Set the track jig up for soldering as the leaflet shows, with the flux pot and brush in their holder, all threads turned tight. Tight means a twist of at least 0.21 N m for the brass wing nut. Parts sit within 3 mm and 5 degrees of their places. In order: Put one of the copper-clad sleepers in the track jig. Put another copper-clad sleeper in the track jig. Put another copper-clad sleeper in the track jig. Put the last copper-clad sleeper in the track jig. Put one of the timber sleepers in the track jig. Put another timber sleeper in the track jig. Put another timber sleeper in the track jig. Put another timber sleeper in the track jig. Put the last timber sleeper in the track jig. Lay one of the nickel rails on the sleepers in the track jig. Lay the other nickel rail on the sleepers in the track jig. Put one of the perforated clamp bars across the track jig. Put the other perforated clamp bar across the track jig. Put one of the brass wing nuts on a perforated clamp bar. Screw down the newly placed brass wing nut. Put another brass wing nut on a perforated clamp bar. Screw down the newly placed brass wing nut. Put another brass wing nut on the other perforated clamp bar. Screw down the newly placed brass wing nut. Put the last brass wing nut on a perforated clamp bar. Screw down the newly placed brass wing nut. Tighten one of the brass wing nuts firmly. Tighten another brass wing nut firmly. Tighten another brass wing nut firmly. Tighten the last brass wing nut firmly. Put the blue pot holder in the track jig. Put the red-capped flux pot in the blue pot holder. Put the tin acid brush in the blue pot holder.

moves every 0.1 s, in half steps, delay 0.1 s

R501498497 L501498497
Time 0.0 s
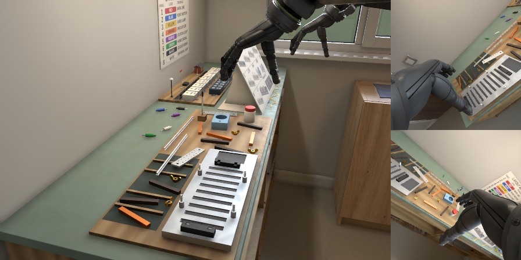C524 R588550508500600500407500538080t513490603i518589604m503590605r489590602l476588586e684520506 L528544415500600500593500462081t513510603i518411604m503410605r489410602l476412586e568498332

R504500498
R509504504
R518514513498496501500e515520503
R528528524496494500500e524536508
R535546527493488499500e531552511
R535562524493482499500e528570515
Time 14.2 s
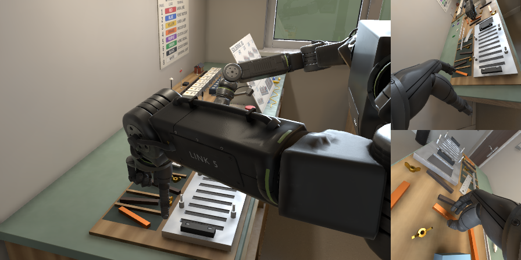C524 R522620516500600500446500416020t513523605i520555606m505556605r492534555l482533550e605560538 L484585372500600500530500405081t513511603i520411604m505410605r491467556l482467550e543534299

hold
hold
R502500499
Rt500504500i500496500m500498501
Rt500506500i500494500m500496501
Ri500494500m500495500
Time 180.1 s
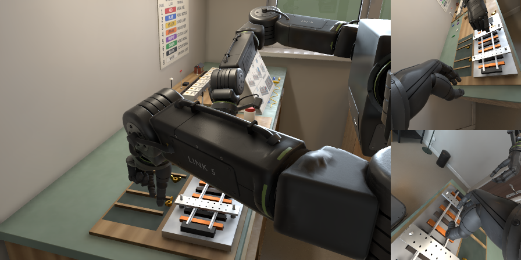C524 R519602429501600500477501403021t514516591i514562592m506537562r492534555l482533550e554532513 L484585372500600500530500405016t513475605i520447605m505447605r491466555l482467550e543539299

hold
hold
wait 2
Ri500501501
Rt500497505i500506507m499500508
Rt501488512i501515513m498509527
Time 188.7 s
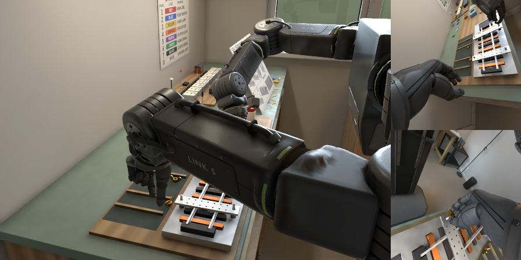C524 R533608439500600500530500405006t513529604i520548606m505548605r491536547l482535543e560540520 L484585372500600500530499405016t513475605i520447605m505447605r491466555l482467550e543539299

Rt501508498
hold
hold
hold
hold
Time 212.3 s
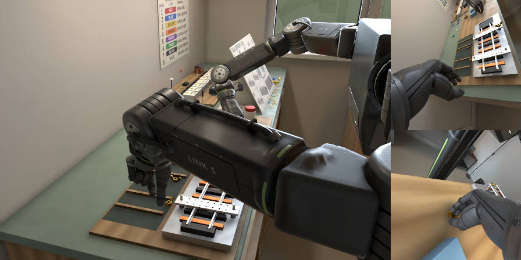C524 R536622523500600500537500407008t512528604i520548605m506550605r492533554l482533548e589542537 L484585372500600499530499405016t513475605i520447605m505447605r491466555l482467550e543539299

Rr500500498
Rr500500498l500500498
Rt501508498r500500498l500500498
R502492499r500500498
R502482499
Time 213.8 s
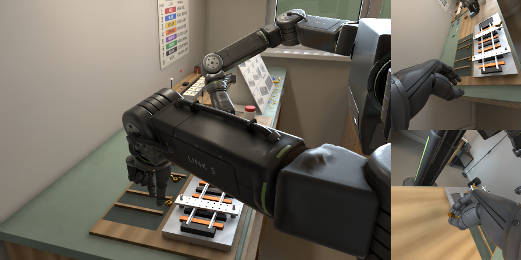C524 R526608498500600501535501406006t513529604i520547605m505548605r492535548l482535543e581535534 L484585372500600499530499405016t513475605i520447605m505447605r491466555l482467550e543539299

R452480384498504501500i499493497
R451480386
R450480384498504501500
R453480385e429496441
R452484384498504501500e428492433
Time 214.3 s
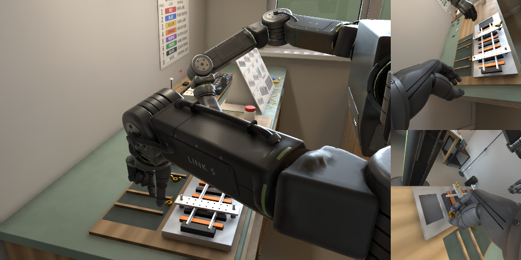C524 R514604472501600500532500405006t513529604i520547605m505548605r492536547l482535543e566534525 L484585372500600499530499405016t513475605i520447605m505447605r491466555l482467550e543539299

R452490384499504503500
R457504395
R465520415
R477530442498502501500
R488532468
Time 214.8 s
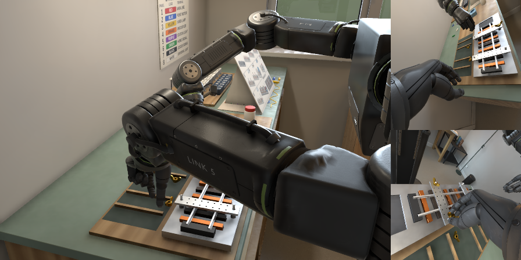C524 R505603452500600501531500405006t513529604i520547605m505548605r492536547l482535543e553534512 L484585372500600500530499405016t513475605i520447605m505447605r491466555l482467550e543539299

R496524486
Rt502507498i499496499m500498499
hold
hold
R503500501501500502500
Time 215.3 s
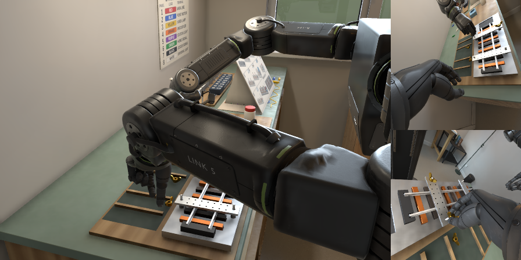C524 R504608448501600500530500405006t513529604i520547605m505548605r492536547l482535543e550538508 L484585372500600500530500405016t513475605i520447605m505447605r491466555l482467550e543539299

hold
hold
hold
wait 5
R502500504496500495500
R500502504494500492500
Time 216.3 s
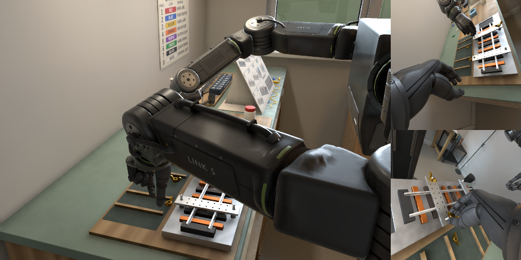C524 R504608448500600500530500405006t513529604i520547605m505548605r492536547l482535543e550538509 L484585372500600500530500405016t513475605i520447605m505447605r491466555l482467550e543539299

R500504504494500492500t501507498i498494498
R502504504
R503506501
R503506501e495502493
R503508501e495504493
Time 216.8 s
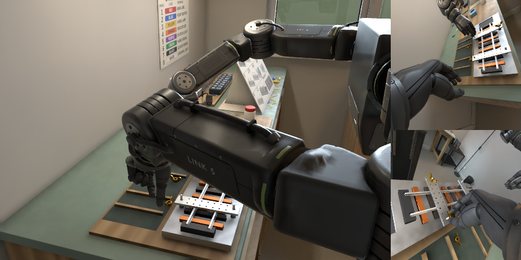C524 R503609448504600497530496405006t513529604i520547606m505548605r492536547l482535543e550540508 L484585372500600500530500405016t513475605i520447605m505447605r491466555l482467550e543539299

R503510501e495506493
R503510501e498506496
R503510501e498506496
hold
hold
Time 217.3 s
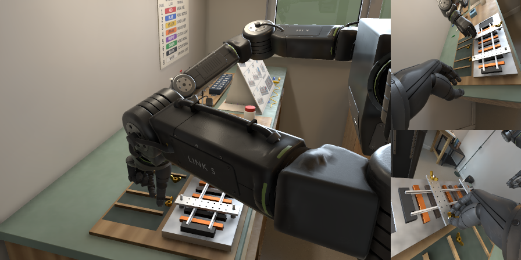C524 R503611448504600497530496405006t513529604i520547606m505548605r492536547l482535543e550541507 L484585372500600500530500405016t513475605i520447605m505447605r491466555l482467550e543539299

hold
Rt501509497i499494497
Rt500508498
Rt500509497
Rt500505499i499497499m500499500
Rt500501500i500499500m500499500
Rt500499500i500501500m500501500
R503500501t500498500i500501500m500502500
Rt500498500i500502500m500503500
Rt500498500i500503500m500503500
Rt500493500i500509500m500508500r500499502l500500501
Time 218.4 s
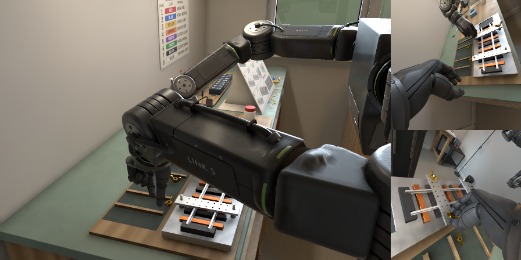C524 R503612448504600497530496405011t513526605i520549605m505550605r492536547l482535543e550541507 L484585372500600500530500405016t513475605i520447605m505447605r491466555l482467550e543539299

Rt500488500i500514500m500512500r500498505l500498504
Rt500491500m500511500r500500504l500499503
Rr500500503l501499504
Ri500502500r500500502l501499503
hold
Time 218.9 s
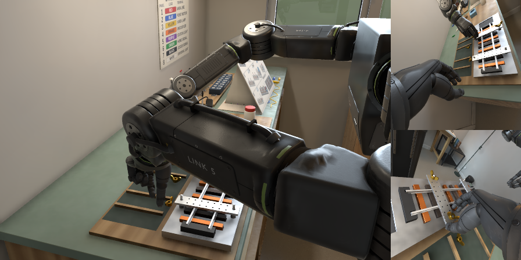C524 R503612448504600497530496405036t512515605i520564605m505564605r492535552l482534547e550541507 L484585372500600500530500405016t513475605i520447605m505447605r491466555l482467550e543539299

Rr500500502
Rl500500501
Rr500500502l500500501
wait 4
R503498503
hold
hold
hold
R510496493504500505500
R519494488506500508500
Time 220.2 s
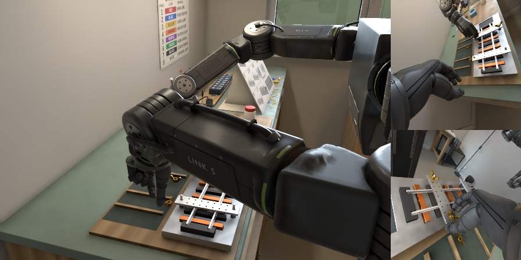C524 R504612448504600497530496405036t512515605i520564605m505564605r492534555l482533550e550541507 L484585372500600500530500405016t513475605i520447605m505447605r491466555l482467550e543539299

R531494482506498508500
R539494479
R533496470
R521496463e493490488 Le496502502
R509482470e493486488
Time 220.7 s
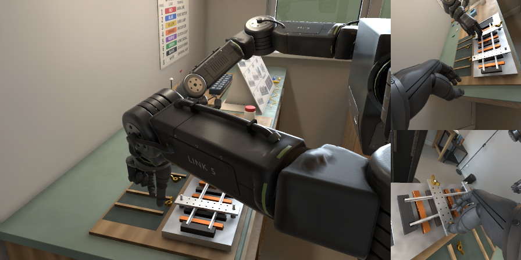C524 R508611445500600501531501405039t511513605i520564605m505564605r492534555l482533550e551538509 L484585372500600500530500405016t513475605i520447605m505447605r491466555l482467550e543539299

R497468482e493482488
R477470486t501506499e487494480
R459484485t499507499e479506466
R460510489t500503499e479520468
R474528500t499500500e485528476
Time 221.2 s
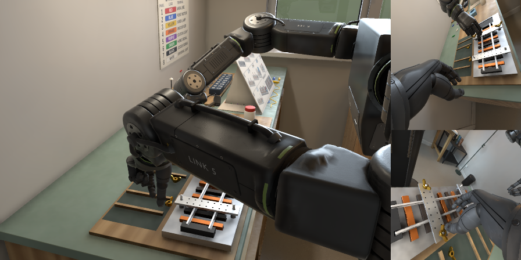C524 R506607440500600501531500405036t513515604i520564605m505564605r492534555l482533550e548536505 L484585372500600500530500405016t513475605i520447605m505447605r491466555l482467550e543539299

R486526519t500498500e498520494
R494514537
R510504544
R526502539
R540500522t500496501
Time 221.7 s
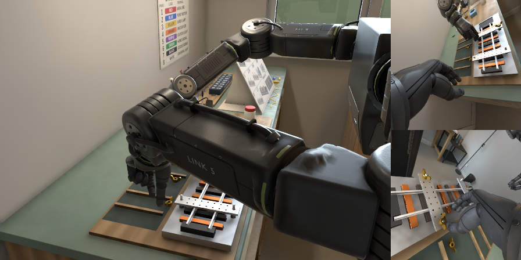C524 R502611443500600500531500405033t512518604i520564605m505564605r492534555l482533550e548539504 L484585372500600500530500405016t513475605i520447605m505447605r491466555l482467550e543538299

R547500504t502495501
R541500480t504496501
R528496464t506499501e492492492
R513482468t506502500e490486487 Le498506501
R498468479t505505500e493482488
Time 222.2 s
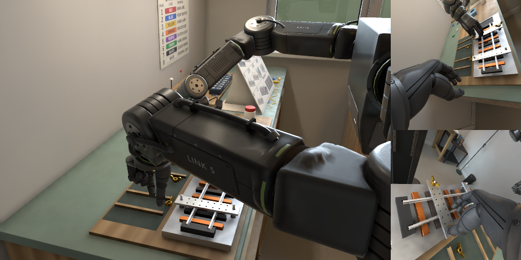C524 R509611443500600501531501405042t511509605i520564605m505564605r492534555l482533550e551538509 L484585372500600499530499405016t513475605i520447605m505447605r491466555l482467550e543538299

R476470484t502508500e486490478
R459484485t500508500
R459510491t498504500
R474528500t497500500
R486526519
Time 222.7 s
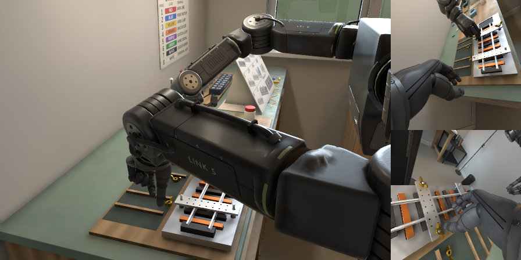C524 R504607439501600500531500405035t515516605i520564605m505564605r492534555l482533550e547537504 L484585372500600500530500405016t513475605i520447605m505447605r491466555l482467550e543539299

R494516537
R510504544
R526502541e521492534
R541500524t501495500e521486533
R546500502t503494500e517486523
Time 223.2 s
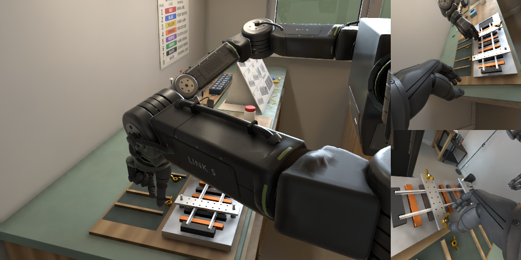C524 R503611444500600500531500405032t511519604i520564605m505564605r492534555l482533550e549539506 L484585372500600500530500405016t513475605i520447605m505447605r491466555l482467550e543539299

R539498479t505496500e505492507
R527496462e493496490
R513482468t506502500e493490488
R498468481t505505500e493482488
R477470486t502507500
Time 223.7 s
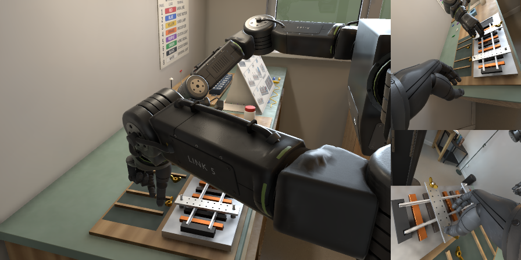C524 R509610442500600501531501405043t513508605i520564605m505564605r492534555l482533550e550537508 L484585372500600500530499405016t513475605i520447605m505447605r491466555l482467550e543539299

R459484485t499507500
R459510491t498503500
R474528500t497501500
R486528519
R494516537
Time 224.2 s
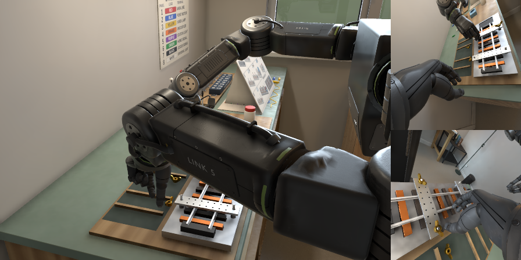C524 R503608439501600500531500405036t514515605i520564605m505564605r492534555l482533550e547538503 L484585372500600500530500405016t513475605i520447605m505447605r491466555l482467550e543539299

R510504544
R526500541t500497500e521490534
R541500524
R547500504t503494501
R539500479t505495501
